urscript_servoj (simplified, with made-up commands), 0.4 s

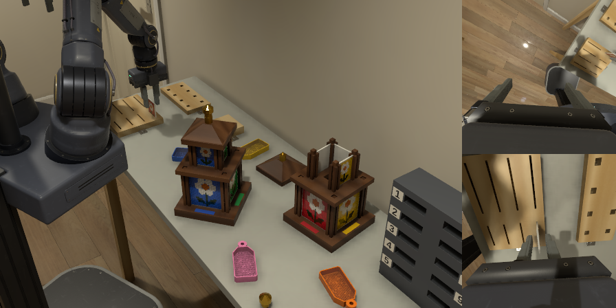R joints -49 68 -38 93 28 38 -62, 462 -5 64, 0 0 -100, 92 -39 0, 26. L joints 6 8 -10 93 -19 74 -12, 401 384 334, 0 0 -100, 0 -100 0, 110. Torso joints 580. Base. Camera -635 -1119 885, 67 49 -56, 57 -82 -4
right: servoj([-0.8504, 1.1843, -0.6553, 1.6257, 0.4911, 0.6716, -1.0860])
right: rq_move(195)
left: servoj([0.1060, 0.1349, -0.1806, 1.6314, -0.3244, 1.2908, -0.2069])
left: rq_move(0)
set_torso([0.580])
set_base([0.000, 0.000, 0.0000])

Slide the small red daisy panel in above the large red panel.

right: servoj([-0.8524, 1.1823, -0.6557, 1.6289, 0.4906, 0.6708, -1.0856])
right: rq_move(255)
set_base([0.000, 0.000, 0.0001])
